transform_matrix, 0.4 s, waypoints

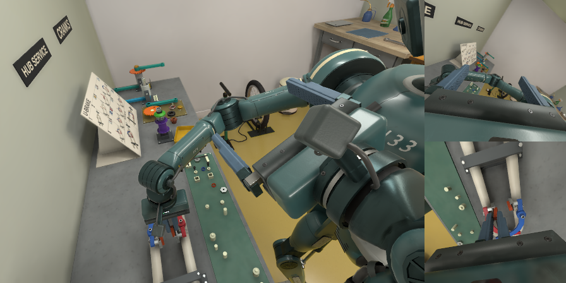R 526 -38 940, 1 -1 -100, 98 22 0, 10. L 338 69 1358, 38 -92 -7, -85 -37 38, 110. Base. Camera 404 309 1518, -1 -77 -63, -100 6 -5
right matrix: -0.216 0.976 0.006 0.526 0.976 0.216 -0.010 -0.038 -0.011 0.004 -1.000 0.940; gripper: 0.010
left matrix: 0.380 -0.845 0.376 0.338 0.085 -0.373 -0.924 0.069 0.921 0.383 -0.070 1.358; gripper: 0.110
base: 0.000 0.000 0.000

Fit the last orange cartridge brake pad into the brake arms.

right matrix: -0.217 0.976 0.005 0.526 0.976 0.217 -0.012 -0.040 -0.013 0.002 -1.000 0.931; gripper: 0.000
left matrix: 0.380 -0.845 0.376 0.338 0.085 -0.373 -0.924 0.069 0.921 0.383 -0.070 1.357
